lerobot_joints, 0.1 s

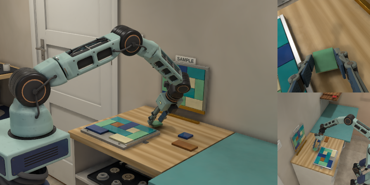R joints 18 65 9 65 -141 -55 -113, 695 24 41, 18 60 -78, 96 -28 1, 48. Torso joints 377. Base. Camera -573 -982 640, 72 63 -28, 66 -75 2
{"j1.pos": 18.1, "j2.pos": 64.7, "j3.pos": 8.9, "j4.pos": 65.5, "j5.pos": -141.2, "j6.pos": -55.1, "j7.pos": -112.5, "grip.pos": 35, "t1.pos": 377.4, "forward.pos": 0.0, "left.pos": 0.0, "turn_left.pos": 0.0}

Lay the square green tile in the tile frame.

{"j1.pos": 18.9, "j2.pos": 59.3, "j3.pos": 9.5, "j4.pos": 72.4, "j5.pos": -140.9, "j6.pos": -55.4, "j7.pos": -114.7, "grip.pos": 28, "t1.pos": 377.5, "forward.pos": 0.0, "left.pos": 0.1, "turn_left.pos": 0.0}
